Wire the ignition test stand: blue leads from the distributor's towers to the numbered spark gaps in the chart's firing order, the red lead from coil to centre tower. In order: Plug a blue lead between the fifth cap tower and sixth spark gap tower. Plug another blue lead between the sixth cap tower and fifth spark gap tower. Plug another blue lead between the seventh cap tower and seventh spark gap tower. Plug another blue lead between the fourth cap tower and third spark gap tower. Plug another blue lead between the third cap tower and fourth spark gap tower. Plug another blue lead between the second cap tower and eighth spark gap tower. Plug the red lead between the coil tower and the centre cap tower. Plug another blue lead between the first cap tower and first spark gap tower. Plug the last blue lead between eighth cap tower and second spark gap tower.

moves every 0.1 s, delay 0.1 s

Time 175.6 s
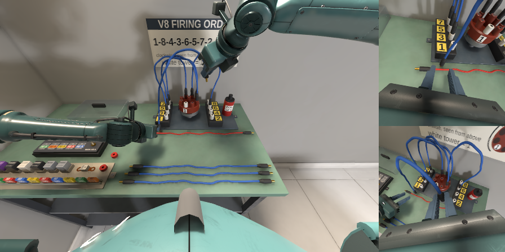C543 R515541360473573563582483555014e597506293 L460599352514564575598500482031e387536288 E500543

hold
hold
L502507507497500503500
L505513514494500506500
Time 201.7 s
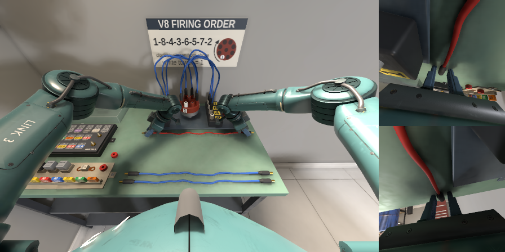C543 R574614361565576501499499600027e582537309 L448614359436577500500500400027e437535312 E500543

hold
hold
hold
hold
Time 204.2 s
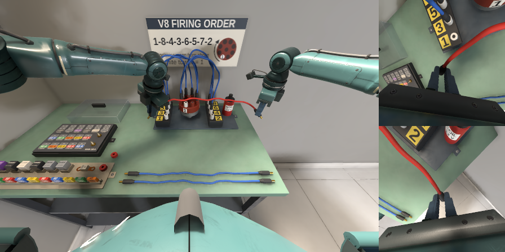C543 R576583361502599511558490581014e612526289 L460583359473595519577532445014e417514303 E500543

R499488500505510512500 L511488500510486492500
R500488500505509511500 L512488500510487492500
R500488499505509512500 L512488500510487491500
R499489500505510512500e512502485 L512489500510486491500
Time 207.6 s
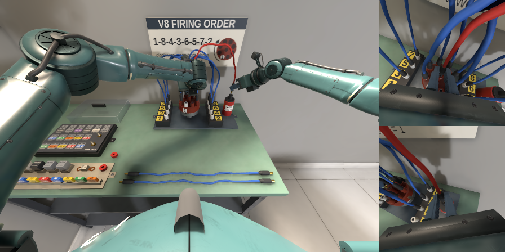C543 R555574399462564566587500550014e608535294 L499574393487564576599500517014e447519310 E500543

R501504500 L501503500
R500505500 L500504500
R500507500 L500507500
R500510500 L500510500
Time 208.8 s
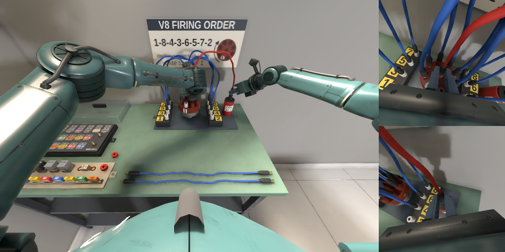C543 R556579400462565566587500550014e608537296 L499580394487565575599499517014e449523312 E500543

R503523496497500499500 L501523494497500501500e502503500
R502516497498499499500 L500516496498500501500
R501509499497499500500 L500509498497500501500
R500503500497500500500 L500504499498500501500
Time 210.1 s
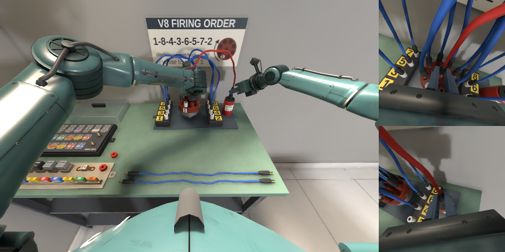C543 R556579399461564566587501550014e609538294 L499579393487563577599501517014e448521310 E500543

R500499500500500500510 L500500500500500500510
R500499500500500500505 L500500500500500500505
R500500500
hold
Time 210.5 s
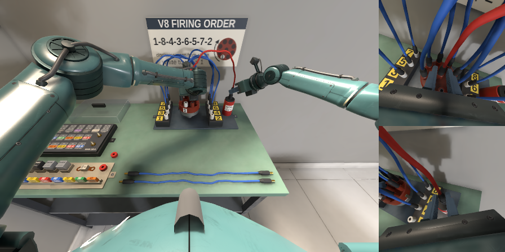C543 R556578399461564566587501550019e609537294 L499579393487563577599501517019e448521310 E500543

R500500499 L500500498
R503496495 L500495492
R506492489 L501490485499500500500
R508489482499499498500 L502489478497502502500
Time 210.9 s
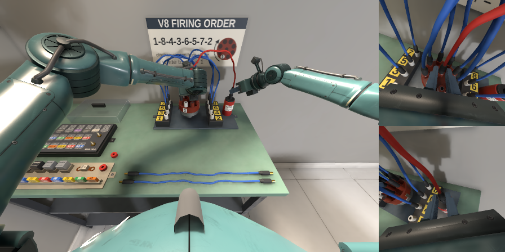C543 R557577398461564566587501550019e609537294 L499577391487563577599500517019e448520310 E500543

R509490478498497495500 L502490474495505504500e492482495
R509493476496495492500 L500491472492508507500e491481494
R508496474494493489508 L498492470490510509508e489483494
R507498473493493488500 L496494469489511510500e488485494
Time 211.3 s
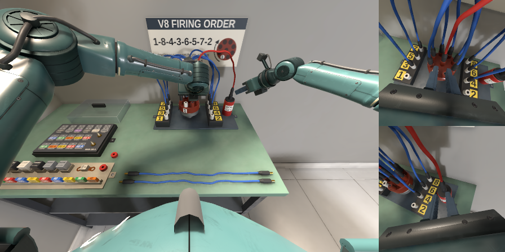C543 R560573388464570562584495554019e615534288 L500573380488569572599509507019e444513308 E500543

R506500472493493487500 L495496469488511510500e488487494
R505503472493492487500 L493498469488511510500e488489494
R505504473493492488500 L491500469488511510500e488490494
R504505473493493488500 L489501470488511510500
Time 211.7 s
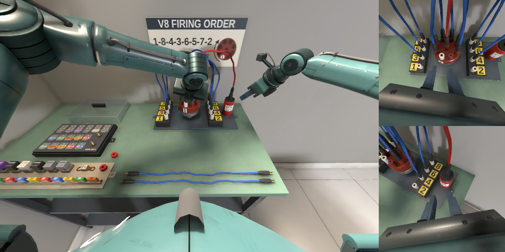C543 R563573376472582550575486565027e617530285 L497571366489579561596523488027e438507305 E500543

R503505472493493487500e502490495 L488502471488511510500
R503506473493493487500e500489497 L487504471489511510500
R504507473493493487500 L486505471489511510500
R503508473493492487500 L485507472488511510500
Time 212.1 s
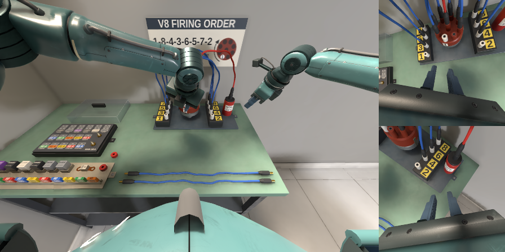C543 R564576364484591539565480574027e618526282 L492572353486586549588533467027e433504303 E500543

R503508473493492488500 L483507474488511510500
R502508474493493488500 L483508474488511510500
R503508473493493487500 L483508474488511510500
R502509473493493487500 L482510475488511510500e492498497
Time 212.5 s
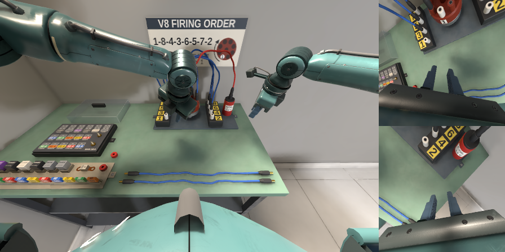C543 R565579352497596529552477582027e619524282 L485575341480591536576538446027e428503302 E500543

R502510474493493488500 L480511477489510510500
R502510474493493488500 L480511477489510510500
R502510474493492487500e495494504 L480511477488511510500
R502510474493492487500e494493505 L480512479488511509500
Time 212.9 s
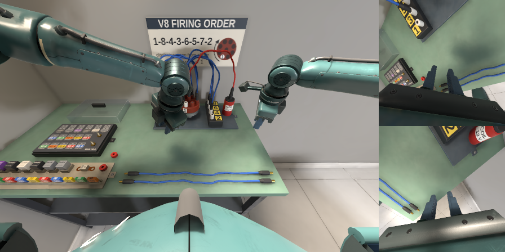C543 R566583341513597519538477590027e617523283 L477580331471593524560537429027e425503301 E500543

R502510474493493488500 L479513479489511510500
R503511475493493488500 L478514480489511510500
R503512475493493487500 L478514481488511510500
R502512475493493487500 L478514482488511510500
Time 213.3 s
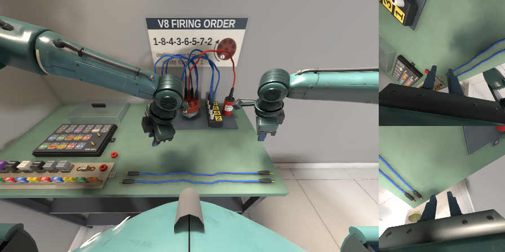C543 R567588330529595512523481595027e615521285 L468586322461591514541530414027e422506301 E500543

R502512475493493488500 L478515482489511510500
R503513476493493488500 L478516483489511510500
R504514476493493487500 L478516484488511510500e501506503
R503514477493493487500e486500514 L478517485488511510500
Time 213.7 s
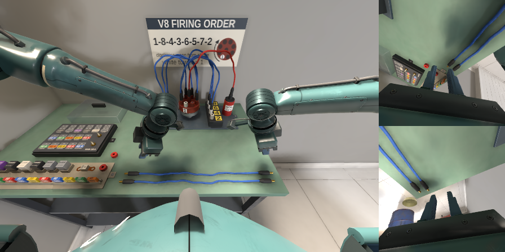C543 R568593320544590507511487598027e611522289 L459592315451587507524521405027e420509302 E500543

R504515478493493488500e485502514 L479518486489511509500
R504515481494494489500e485506514 L481517489490510508500
R504514485495495491500e487507512 L484515492492508507500
R504512490496496494500 L488512494494506506500
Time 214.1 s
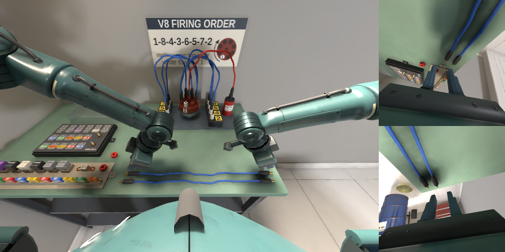C543 R570600310560580504498496600027e604523295 L449600308439580501505505400027e421513304 E500543

R504509494497497496500 L492510496496504504500
R503507496 L495508498
R502505499 L496506500
R501503500
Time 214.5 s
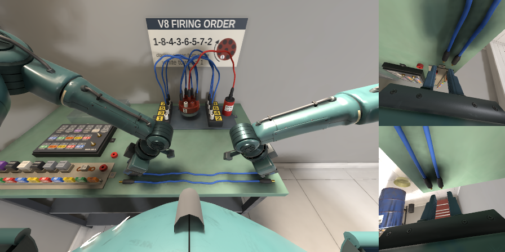C543 R571604307564577503495500600027e602526298 L446604307436577500500500400027e422516305 E500543

hold
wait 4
R500501500
hold
hold
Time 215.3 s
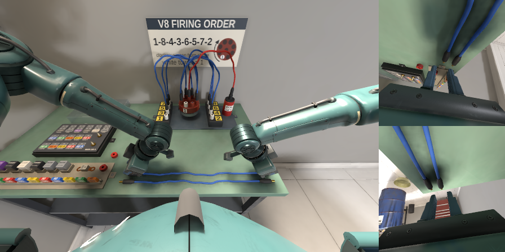C543 R572605307564577503495500600027e602526298 L446605307436577500500500400027e422517305 E500543

hold
R500506503500503500500 L503507500
R500513505500505500500 L505513500499500500500
R501516503500504500500 L504516501
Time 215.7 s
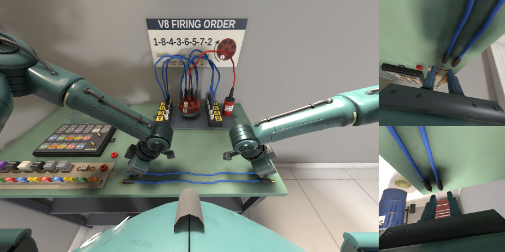C543 R572607308564577502498500600027e602527298 L447607307436577500500500400027e422517306 E500543

R500515501 L502515501
R500513500 L500513500
R500511500 L500510500
R500507500 L500506500
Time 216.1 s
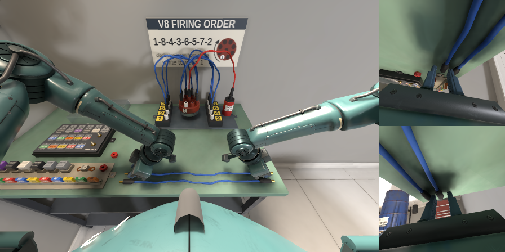C543 R572613309564577500500500600027e600531300 L447613307436577500500499400027e425522308 E500543

R500503500 L500503500
R500501500
hold
R500501500500500500473 L500500500500500500473
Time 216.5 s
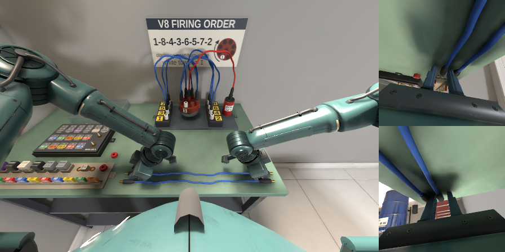C543 R572614309564577500500500600027e600532300 L447614307436577500500500400027e425523308 E500543

hold
hold
hold
hold
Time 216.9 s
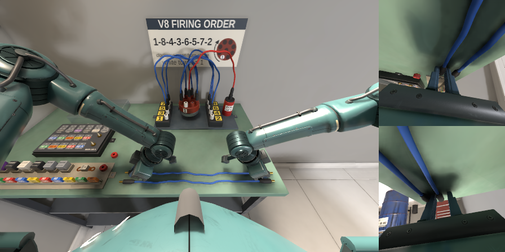C543 R572614309564576500500500600027e600532300 L447614307436577500500500400014e425523308 E500543

hold
hold
hold
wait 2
R499495501500501501500 L499494502501499499500
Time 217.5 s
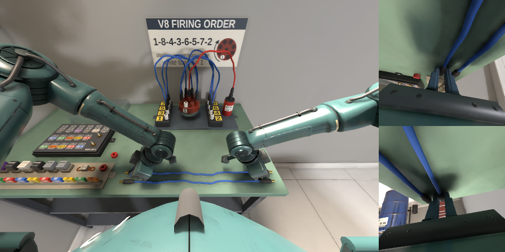C543 R572614309564576500500500600014e600532300 L447614307436577500500500400014e425523308 E500543

R498489503501502503500 L499488504501497497500
R497485505503505506500 L498486505502495494500
R497485506504507509500 L498486505504493491500
R496485507505509511500 L498485507506491489500
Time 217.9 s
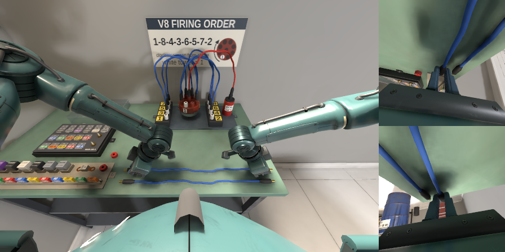C543 R571610310561579500504498600014e602530298 L447610309439580499504501400014e420520306 E500543

R495484508506511513500 L498484509506489487500
R493484510506511514500 L498484510506489486500
R493484511506511513500 L497484511506489487500
R492485512506511513500e513493485 L498484512506489487500e472493479
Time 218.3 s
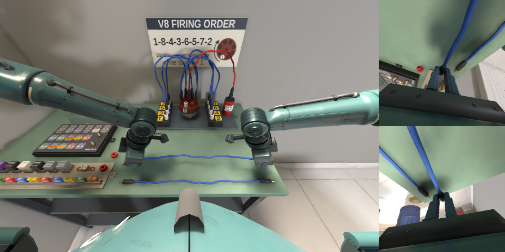C543 R569604313547588499518492598014e611527291 L446604312453588498518507402014e407516299 E500543

R491485513507511514500 L498485513506489486500e473495478
R490486513507511514500 L498485513507489486500
R490486513506511513500 L499486514507489487500
R489487514506511513500 L499487514506490487500
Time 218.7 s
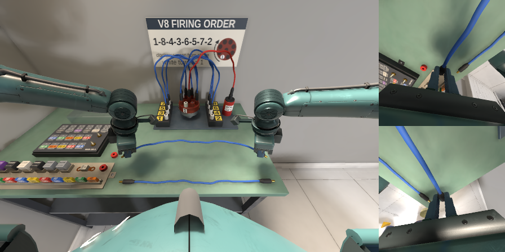C543 R565597319525597502538488592014e616525285 L445596318475597501538511408014e395514289 E500543

R488487515506511514500 L499487515506490486500
R488487515506511514500 L499487515506489486500
R487488516507511514500 L499487516506489487500
R487489516507511514500 L499488517506489487500
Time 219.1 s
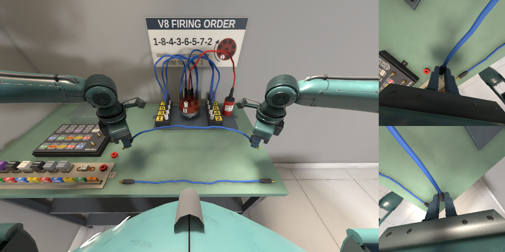C543 R560591325506599508555490583014e620525281 L444591324494600508554510417014e386517281 E500543

R486489516506511513500 L499488517506489486500
R485489517506511513500 L500489517507489486500
R485489518506511514500 L500489518507489486500
R485490518507511514500 L500490518506489486500
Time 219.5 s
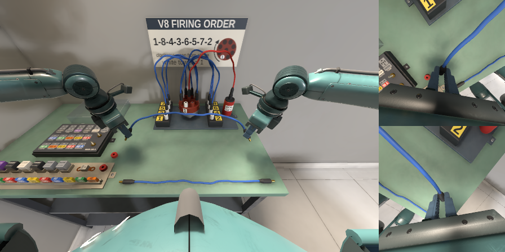C543 R554586333488598518569495572014e621527279 L444585331512598518569505428014e380520274 E500543

R483490518507511514500 L501491518506489486500
R481489519507511514500e499499501 L503492518506489487500e494504491
R478488520506511514500 L506493518506489487500e496503494
R473486522506511514500 L511496516506489486500e497506497
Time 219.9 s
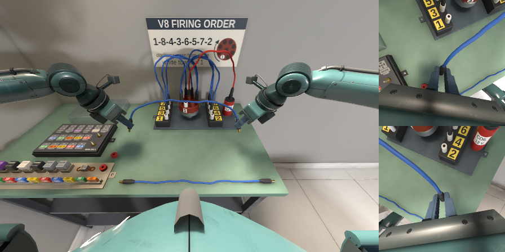C543 R546581341473591531580504559014e622528279 L444581339528591530580496440014e377523270 E500543

R468484524506510513500 L515500515506490487500e499506501
R465482526504507509500 L517502516505493491500e505501509
R463482528502504504500 L518502518503497495500
R460483530 L518501520501499498500
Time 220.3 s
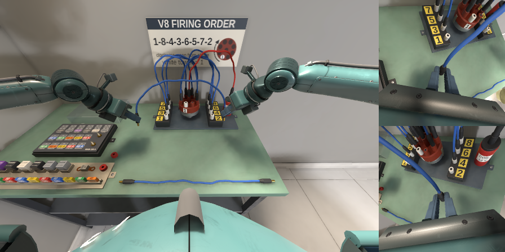C543 R533574351462583542586515548014e616526285 L450581346538582542586486451014e377525271 E500543

R459485530502500500500 L518500521
R458488529505500501500 L519499523504500500500
R458491530509500501500e462493523 L519498527509500500500
R460495534513500500500 L520499532513500500500
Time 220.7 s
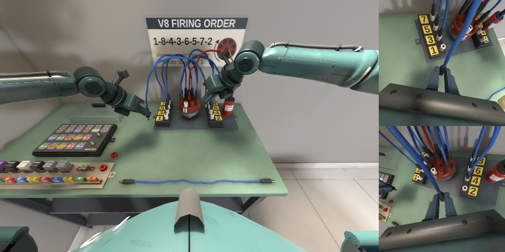C543 R515568364462581545587514547014e600523298 L458581356539581545586486452014e383523280 E500543

R464500537516500500500 L521502536515500500500
R473508533516500500500 L519508533515500500500
R482513527514500500500 L515512526514500500500
R490514518509500500500 L510514517509500499500e509512511
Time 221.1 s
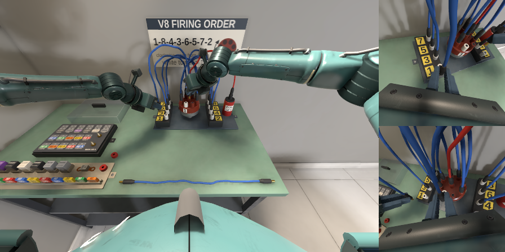C543 R501567377462572558587506549014e585524306 L466582369538572558586494450014e391525290 E500543

R495514510505500500500 L506513510505500499500e507509508
R498511505 L503510505
R499508503 L502507502
R500505501 L501505501
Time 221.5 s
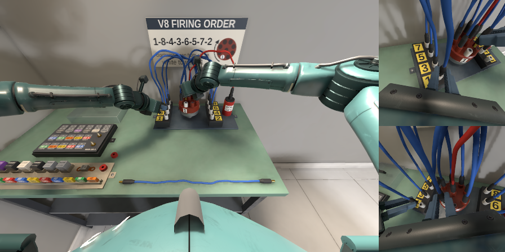C543 R497574384462564567587500550014e581528308 L470588375539564566586500450014e394529293 E500543

R500504500 L500504500
R501503500 L499503500
R501502500 L499502500
hold
